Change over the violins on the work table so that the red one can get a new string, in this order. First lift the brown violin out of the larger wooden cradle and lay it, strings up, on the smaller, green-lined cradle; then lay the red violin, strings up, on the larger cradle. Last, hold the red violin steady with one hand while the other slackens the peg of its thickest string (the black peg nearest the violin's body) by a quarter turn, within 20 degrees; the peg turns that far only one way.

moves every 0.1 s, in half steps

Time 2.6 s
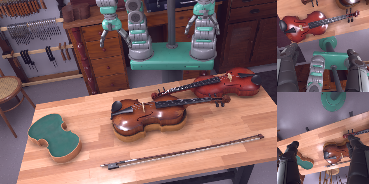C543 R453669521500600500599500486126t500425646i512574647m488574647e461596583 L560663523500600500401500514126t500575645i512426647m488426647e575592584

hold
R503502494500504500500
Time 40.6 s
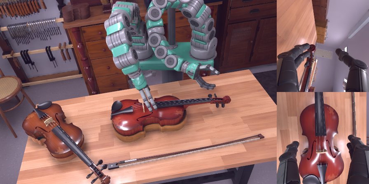C543 R491703456535594494513489401126t500425646i512574646m488574646e468629523 L573714491580513441517402502069t500543646i512458647m488457647e502662576

R500482498
hold
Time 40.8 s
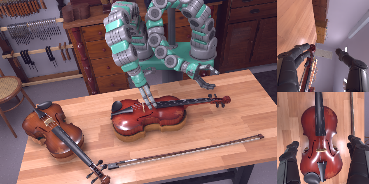C543 R491701456535594494513489401126t500425646i512574646m488574646e467629523 L573714491580513441517402502069t500543646i512458647m488457647e502662576

hold
R502500502
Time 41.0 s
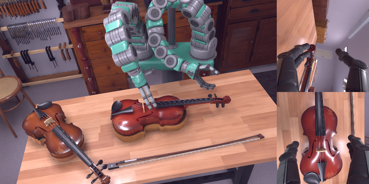C543 R491701456535593495513489401126t500425646i512574646m488574646e467629523 L572714491580513441517402502069t500543646i512458647m488457647e502662576

hold
R500500500
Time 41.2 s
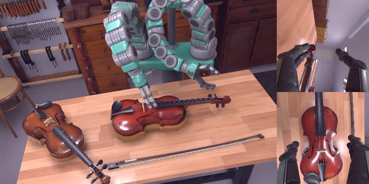C543 R492701456535593495513489401126t500425646i512574646m488574646e467629523 L572714491580513441517402502069t500543646i512458647m488457647e502662576

hold
hold
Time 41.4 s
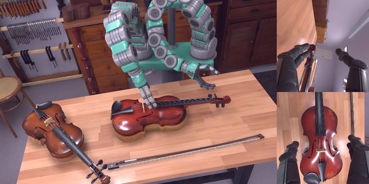C543 R492701456535593495513489401126t500425646i512574646m488574646e467629523 L572714491580513441517402502069t500543646i512458647m488457647e502662576

hold
hold
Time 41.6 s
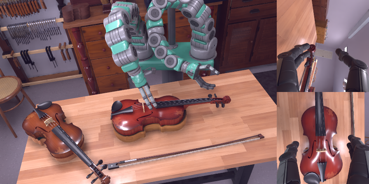C543 R492701456535593495513489401126t500425646i512574646m488574646e467629523 L572714491580513441517402502069t500543646i512458647m488457647e502662576

hold
hold
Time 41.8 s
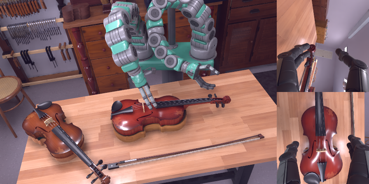C543 R492701456535593495513489401126t500425646i512574646m488574646e467629523 L572714491580513441517402502069t500543646i512458647m488457647e502662576

done
